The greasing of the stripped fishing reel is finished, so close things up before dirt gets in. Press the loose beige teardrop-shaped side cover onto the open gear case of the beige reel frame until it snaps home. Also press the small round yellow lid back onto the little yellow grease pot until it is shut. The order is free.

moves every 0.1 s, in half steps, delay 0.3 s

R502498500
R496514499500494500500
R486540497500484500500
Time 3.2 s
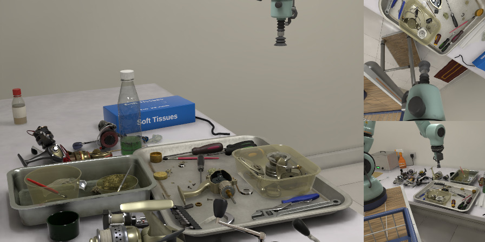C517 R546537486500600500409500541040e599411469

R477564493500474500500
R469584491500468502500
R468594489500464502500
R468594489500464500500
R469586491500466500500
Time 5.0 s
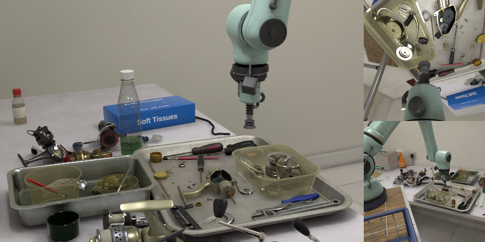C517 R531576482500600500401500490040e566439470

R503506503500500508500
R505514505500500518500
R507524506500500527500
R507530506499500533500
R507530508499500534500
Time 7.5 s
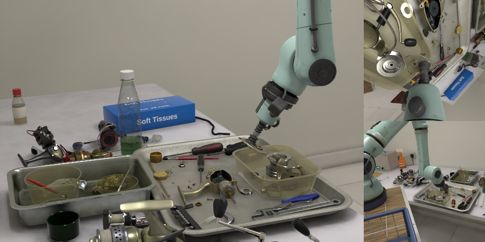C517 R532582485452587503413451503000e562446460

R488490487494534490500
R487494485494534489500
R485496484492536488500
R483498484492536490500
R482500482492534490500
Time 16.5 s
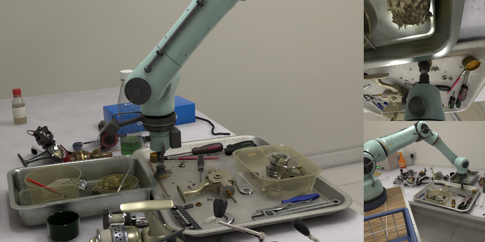C517 R486596481500600500465500594000e548483452

R486468573e494498544
R488480571e493508541
R489482559e494508536
R493488541
R498492526
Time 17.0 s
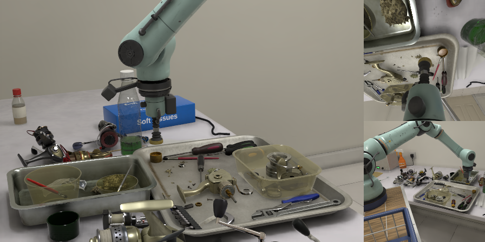C517 R483584495500600500465500594000e548478461

R499494514
hold
hold
hold
hold
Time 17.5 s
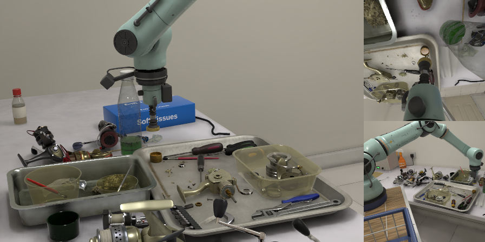C517 R481582504500600500465500594000e548479466

R502498500
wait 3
R506520501
R508542502
R506546501
R506542501
R504534501
R502526500
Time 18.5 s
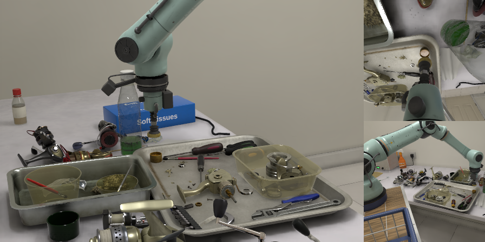C517 R482589504500600500465500594000e547484466

R502518500
R502516500
R502516500
R502516500
R502524500
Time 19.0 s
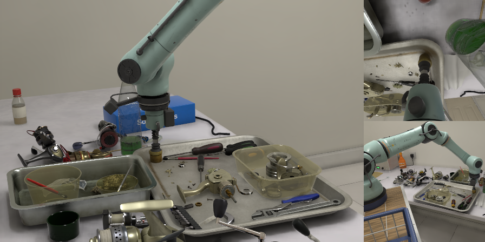C517 R482597504500600500465500594000e546489467

R502530502
R502532500
R502532500
R504530501
R504530501
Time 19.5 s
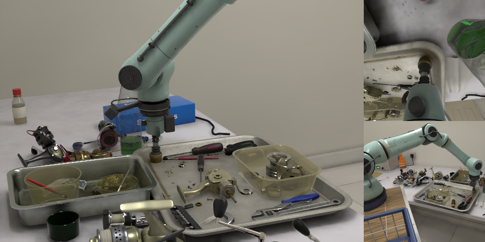C517 R482599504500600500465500594000e545492468

hold
hold
R504520501498500498530
R504510501
R504498501
R503482503
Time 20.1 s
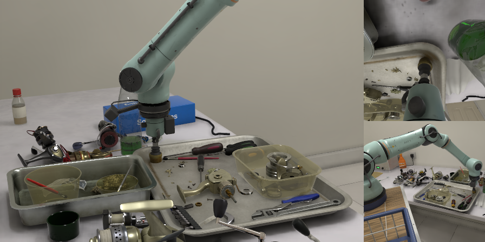C517 R482599504499600500465499594000e545492468

R504464501
R504450501
R508434500
R515424499
R526420495e519430480
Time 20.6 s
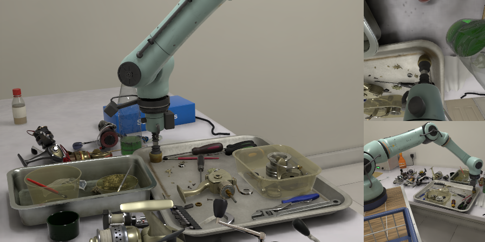C517 R482594504500600500465500594040e546486467

R534420493
R534430493
R529444496
R521460496
R515474499
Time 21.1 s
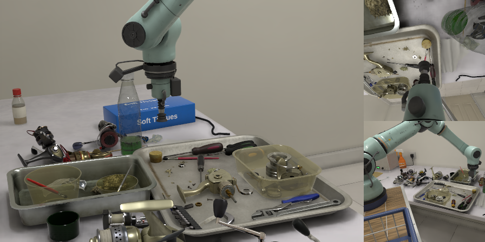C517 R488574503500600500465500594040e552466463

R508486500
hold
hold
hold
hold
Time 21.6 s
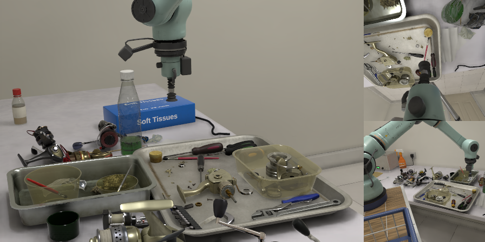C517 R492567502500600500465500594040e554460462

hold
hold
hold
hold
hold
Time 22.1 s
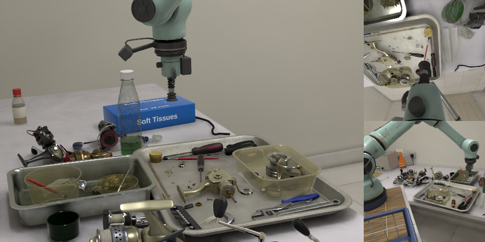C517 R492567502500600500465500594040e554460462

hold
hold
hold
hold
hold
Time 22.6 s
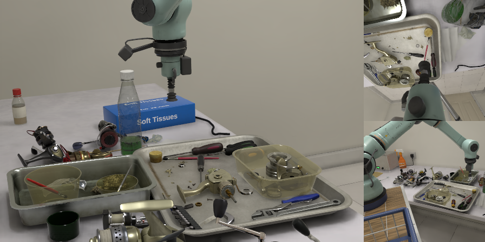C517 R492567502500600500465500594040e554460462

done
